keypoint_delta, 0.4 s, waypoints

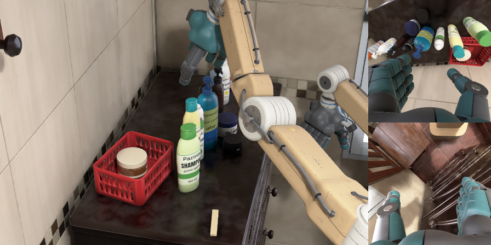R 441 1130 1634, 0 100 0, -86 0 -52, 156, tips 0 -96 181, 43 93 184, 14 93 184, -14 93 184, -43 93 184. L 29 745 1499, -28 90 34, -49 17 -86, 94, tips 0 61 181, 43 -58 184, 14 -58 184, -14 -58 184, -43 -58 184. Camera 2237, 0 53 85, 100 1 0

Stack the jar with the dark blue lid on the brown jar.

R500500500500500500500500500 L589544544485491477481508493t500501500i500499500m500499500r500499500l500499500
